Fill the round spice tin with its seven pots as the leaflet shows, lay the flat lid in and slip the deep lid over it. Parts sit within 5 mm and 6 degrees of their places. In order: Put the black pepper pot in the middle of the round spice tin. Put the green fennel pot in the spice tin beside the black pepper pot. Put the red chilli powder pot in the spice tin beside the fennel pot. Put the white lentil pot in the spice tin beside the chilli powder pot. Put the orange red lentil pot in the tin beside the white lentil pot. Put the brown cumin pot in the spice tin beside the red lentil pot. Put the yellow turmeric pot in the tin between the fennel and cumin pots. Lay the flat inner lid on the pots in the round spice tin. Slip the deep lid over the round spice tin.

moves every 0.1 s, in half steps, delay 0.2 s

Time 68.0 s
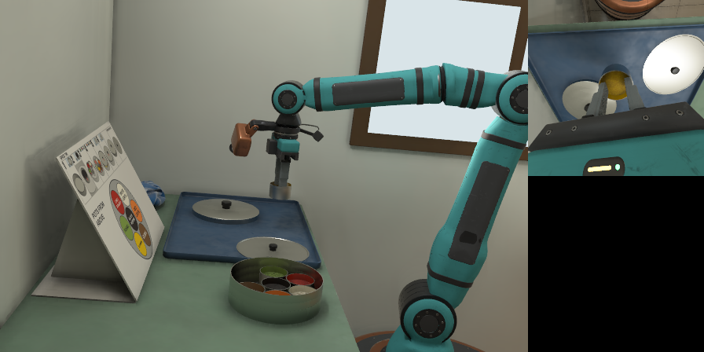C515 R522606621500600501526501403031

R474498338497480500500
R474498338498480501500
R474498338498480501500
R474498338498480501500
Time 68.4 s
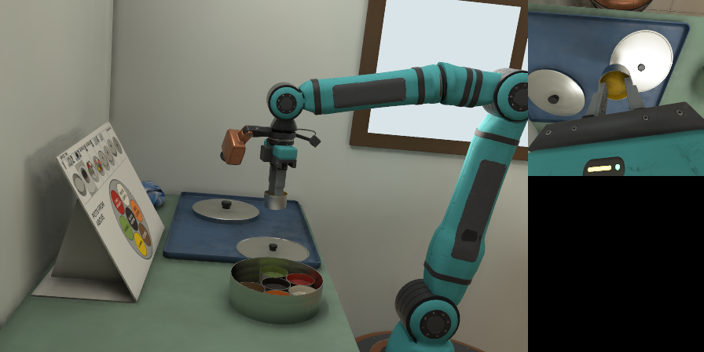C515 R519606597501600501536500407031

R474498338497480500500
R474498338497482500500
R472498339497482500500
R472500339497484502500
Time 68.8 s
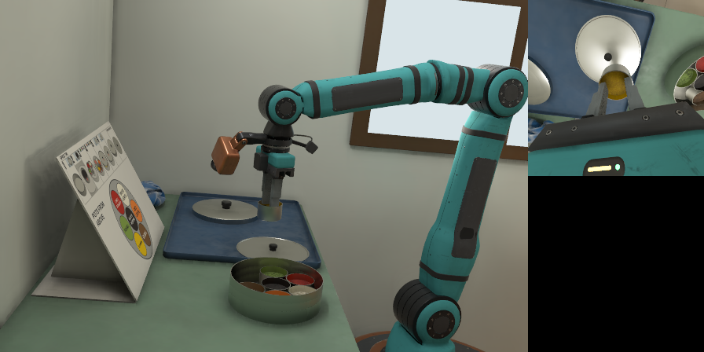C515 R515606573500600501545500411031

R474502338497484502500
R475506339498486501500
R475510344497488500500
R477516360497490500500
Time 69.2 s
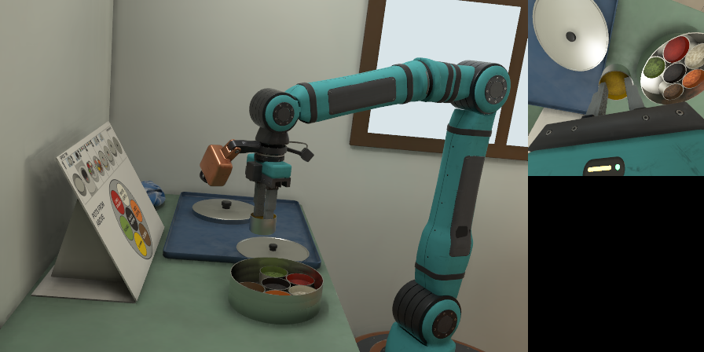C515 R510606546500600501553501415031

R481520379497492500500
R485524410
R491526438498496501500
R495520465
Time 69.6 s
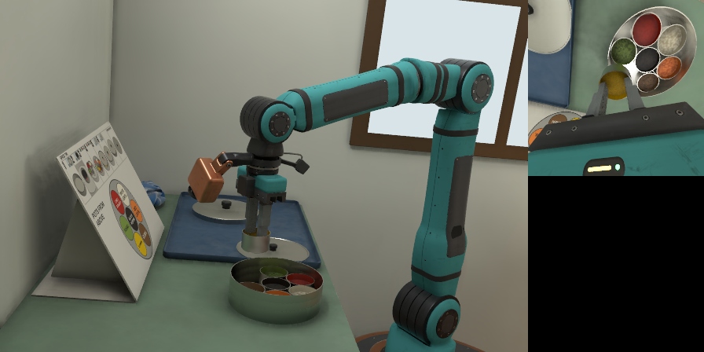C515 R508609529500600500556500417031

hold
R501504494
hold
hold
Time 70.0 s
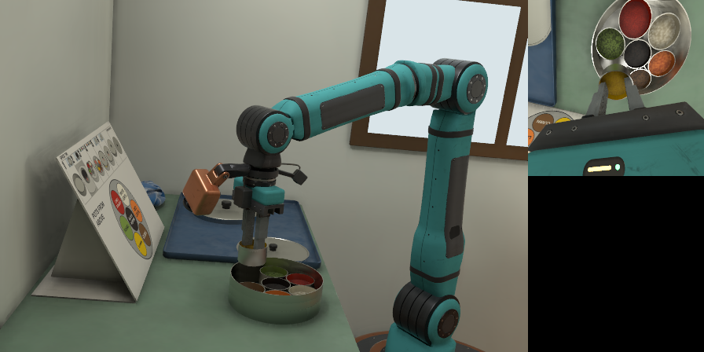C515 R507612524500600500557500418031

hold
R501510502
R501522502
R501534502
R500538503
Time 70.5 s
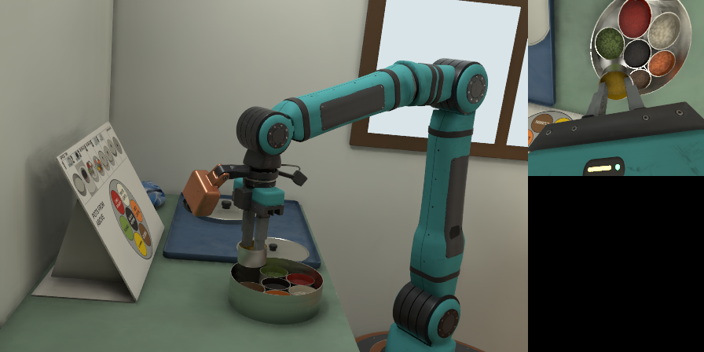C515 R507613524500600500557500418031

R501540502
R501540502
R501538502
R501538502
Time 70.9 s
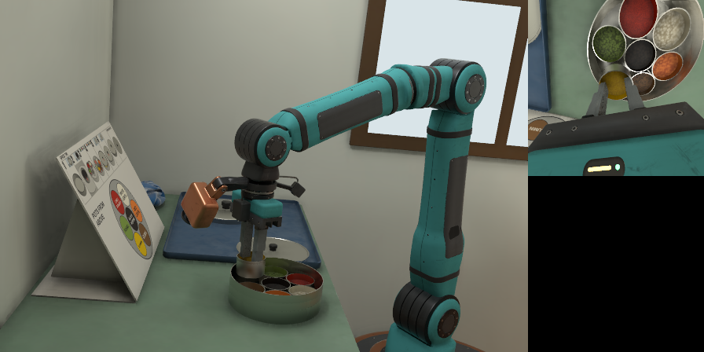C515 R507620524500600500557500418031

R501534502
R501530502
R501522502
R501516502
